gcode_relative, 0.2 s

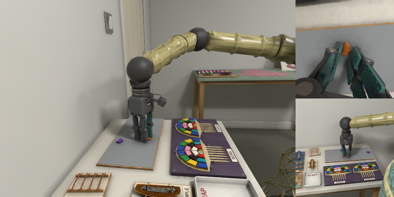R 805 172 30, 0 0 -100, 37 93 0, 21. Camera 689 743 338, 16 -94 -29, -99 -15 -4

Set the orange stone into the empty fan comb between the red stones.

G91 G1 X0.1 Y0.1 Z-1.0 A0.2 B-0.4 C0.0 S9.9
